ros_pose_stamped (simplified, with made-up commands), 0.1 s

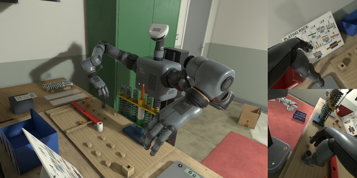R 391 -127 1002, -20 0 -98, 0 100 0, 49, tips 17 14 124, 27 80 125, 6 80 125, -13 40 67. L 560 532 1173, 0 -26 -97, -100 1 0, 96, tips 17 13 122, 29 -106 123, 6 -107 125, -18 -107 121. Camera 898 808 1486, -59 -72 -38, -79 61 6
right_pose: {position: {x: 0.3908, y: -0.1271, z: 1.0021}, orientation: {x: -0.001, y: -0.995, z: 0.001, w: 0.103}}
right_gripper: {position: 0.0491}
right_thumb: {thumb_x: 0.0170, thumb_y: 0.0141, thumb_z: 0.1240}
right_index: {index_x: 0.0265, index_y: 0.0796, index_z: 0.1249}
right_middle: {middle_x: 0.0056, middle_y: 0.0797, middle_z: 0.1248}
right_ring: {ring_x: -0.0131, ring_y: 0.0401, ring_z: 0.0667}
left_pose: {position: {x: 0.5599, y: 0.5319, z: 1.1734}, orientation: {x: 0.698, y: -0.705, z: 0.092, w: 0.092}}
left_gripper: {position: 0.0960}
left_thumb: {thumb_x: 0.0169, thumb_y: 0.0127, thumb_z: 0.1219}
left_index: {index_x: 0.0291, index_y: -0.1060, index_z: 0.1235}
left_middle: {middle_x: 0.0056, middle_y: -0.1069, middle_z: 0.1246}
left_ring: {ring_x: -0.0180, ring_y: -0.1070, ring_z: 0.1210}

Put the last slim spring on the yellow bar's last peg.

right_pose: {position: {x: 0.3907, y: -0.1267, z: 0.9900}, orientation: {x: 0.001, y: -0.995, z: 0.001, w: 0.103}}
right_gripper: {position: 0.0397}
right_thumb: {thumb_x: 0.0170, thumb_y: 0.0190, thumb_z: 0.1240}
right_index: {index_x: 0.0265, index_y: 0.0747, index_z: 0.1249}
right_middle: {middle_x: 0.0056, middle_y: 0.0746, middle_z: 0.1248}
right_ring: {ring_x: -0.0131, ring_y: 0.0401, ring_z: 0.0668}
